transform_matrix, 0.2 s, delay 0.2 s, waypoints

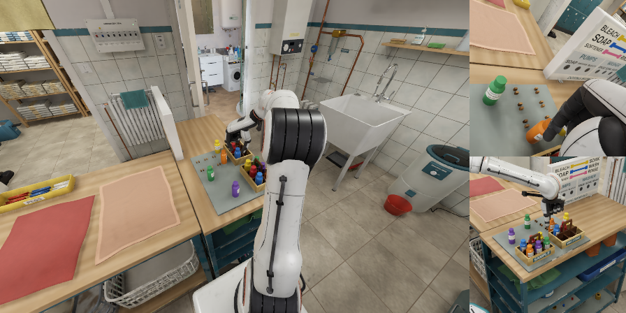R 609 -207 141, 1 -1 -100, 72 70 0, 23, tips 21 36 176, 21 97 178, 9 62 100, -14 57 87, -31 57 79. Base. Camera 17 116 670, 67 -35 -65, -46 -89 0
matrix: -0.697 0.717 0.013 0.609 0.717 0.697 -0.012 -0.207 -0.017 0.001 -1.000 0.141; gripper: 0.023; thumb: 0.021 0.036 0.176; index: 0.021 0.097 0.178; middle: 0.009 0.062 0.100; ring: -0.014 0.057 0.087; little: -0.031 0.057 0.079
base: 0.000 0.000 0.000

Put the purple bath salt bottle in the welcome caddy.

matrix: -0.763 0.647 -0.003 0.506 0.647 0.763 -0.003 -0.147 0.000 -0.004 -1.000 0.142; thumb: 0.021 0.035 0.177; middle: 0.009 0.062 0.104; ring: -0.014 0.057 0.094; little: -0.030 0.057 0.081
